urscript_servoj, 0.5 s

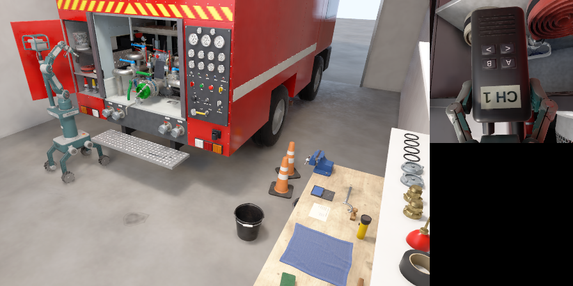R joints -20 -29 90 -25 81 31, 299 14 1412, 68 -19 -70, 27 96 0, 58. Base. Camera -1583 -3460 2158, 71 53 -47, 61 -80 1
servoj([-0.3494, -0.5073, 1.5659, -0.4357, 1.4111, 0.5446])
rq_move(45)
set_base([0.000, 0.000, 0.0000])

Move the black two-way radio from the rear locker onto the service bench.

servoj([-0.0976, -0.6683, 2.0077, -0.1027, 1.0723, 0.1513])
rq_move(81)
